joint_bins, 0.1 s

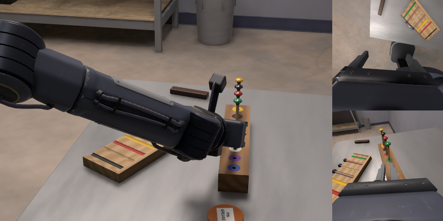R joints 3 81 17 49 38 45 71, 684 74 79, 21 88 -43, 98 -22 2, 13. L joints 4 6 -3 95 -20 77 -3, 400 335 310, 0 0 -100, 0 -100 0, 110. Torso joints 538. Camera 705 -888 607, -13 88 -45, 99 14 -1

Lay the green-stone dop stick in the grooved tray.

129 128 129 128 129 127 127 30 128 128 128 128 128 128 128 255 128
